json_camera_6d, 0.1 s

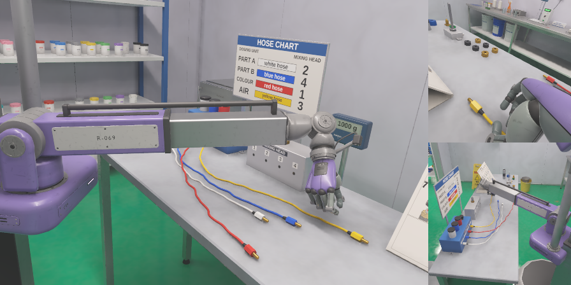R 312 176 868, 36 92 17, -52 35 -78, 7, tips 18 29 104, 18 67 105, 7 36 87, -9 31 78, -18 32 70. Base. Camera 479, 6 -94 -33
{"arm": {"position": [0.312, 0.176, 0.868], "rotation": [0.778, -0.188, -0.600, -0.518, 0.350, -0.781], "gripper": 0.007, "thumb": [0.018, 0.029, 0.104], "index": [0.018, 0.067, 0.105], "middle": [0.007, 0.036, 0.087], "ring": [-0.009, 0.031, 0.078], "little": [-0.018, 0.032, 0.070]}, "base": [0.000, 0.000, 0.000]}

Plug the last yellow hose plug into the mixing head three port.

{"arm": {"position": [0.319, 0.193, 0.862], "rotation": [0.763, -0.189, -0.618, -0.537, 0.347, -0.769], "gripper": 0.007, "thumb": [0.018, 0.029, 0.104], "index": [0.017, 0.067, 0.105], "middle": [0.007, 0.036, 0.087], "ring": [-0.009, 0.031, 0.078], "little": [-0.018, 0.032, 0.070]}, "base": [0.000, 0.000, 0.000]}
